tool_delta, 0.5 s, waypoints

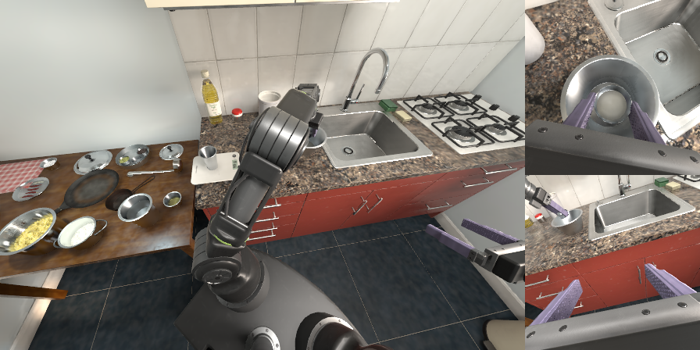R 516 468 182, -17 55 82, 98 6 17, 110. L 207 516 659, 24 87 42, 87 0 -50, 57. Camera 633, 0 79 61, 100 0 0

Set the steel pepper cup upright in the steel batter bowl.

R500500500500500500500 L489500538500500500490
